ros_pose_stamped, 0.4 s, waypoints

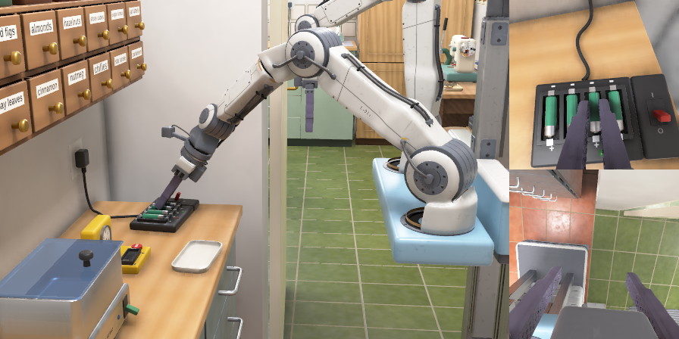R 526 -307 185, 0 0 -100, 0 -100 0, 80. L 865 -73 41, 57 -6 -82, -11 -99 0, 12. Camera 498 1330 543, 10 -95 -28, -99 -10 -1
right_pose: {position: {x: 0.5263, y: -0.3074, z: 0.1848}, orientation: {x: 1.000, y: 0.000, z: 0.000, w: 0.000}}
right_gripper: {position: 0.0800}
left_pose: {position: {x: 0.8653, y: -0.0730, z: 0.0414}, orientation: {x: 0.952, y: -0.051, z: 0.300, w: 0.017}}
left_gripper: {position: 0.0119}

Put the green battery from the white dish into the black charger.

right_pose: {position: {x: 0.5357, y: -0.2962, z: 0.1797}, orientation: {x: 0.998, y: -0.061, z: 0.006, w: -0.011}}
right_gripper: {position: 0.0400}
left_pose: {position: {x: 0.8655, y: -0.0731, z: 0.0421}, orientation: {x: 0.952, y: -0.051, z: 0.301, w: 0.017}}
left_gripper: {position: 0.0169}
